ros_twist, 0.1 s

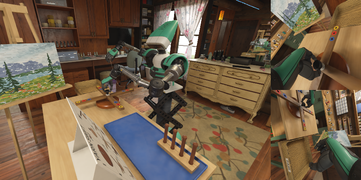R 438 -391 279, 37 -34 -87, 69 72 1, 53, tips 15 13 124, 21 80 126, 4 81 125, -12 81 122, -27 83 109. L 559 25 117, 1 1 -100, -90 44 0, 19, tips 13 -23 124, 16 -71 126, 7 -45 69, -10 -41 62, -22 -41 56. Base. Camera 707 1015 536, -34 -86 -39, -93 37 1

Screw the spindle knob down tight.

right_twist: {linear: {x: 0.000, y: 0.000, z: 0.000}, angular: {x: 0.00, y: 0.00, z: 0.00}}
right_gripper: {position: 0.053}
right_thumb: {thumb_x: 0.000, thumb_y: 0.000, thumb_z: 0.000}
right_index: {index_x: 0.000, index_y: 0.000, index_z: 0.000}
right_middle: {middle_x: 0.000, middle_y: 0.000, middle_z: 0.000}
right_ring: {ring_x: 0.000, ring_y: 0.000, ring_z: 0.000}
right_little: {little_x: 0.000, little_y: 0.000, little_z: 0.000}
left_twist: {linear: {x: 0.000, y: 0.000, z: 0.000}, angular: {x: 0.00, y: 0.00, z: 0.00}}
left_gripper: {position: 0.004}
left_thumb: {thumb_x: -0.026, thumb_y: -0.011, thumb_z: 0.000}
left_index: {index_x: 0.017, index_y: 0.009, index_z: 0.001}
left_middle: {middle_x: 0.000, middle_y: 0.000, middle_z: 0.000}
left_ring: {ring_x: 0.000, ring_y: 0.000, ring_z: 0.000}
left_little: {little_x: 0.000, little_y: 0.000, little_z: 0.000}
cmd_vel: {linear: {x: 0.000, y: 0.000}, angular: {z: 0.00}}
